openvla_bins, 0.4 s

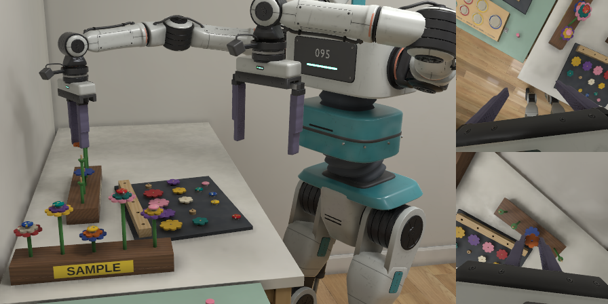R -400 -29 1502, -1 95 30, -66 -23 72, 36. L 76 -23 1132, -1 95 30, -75 -21 63, 128. Camera 602, 1 -95 -30

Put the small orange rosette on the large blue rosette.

128 139 133 128 128 128 52 128 128 128 128 128 128 255
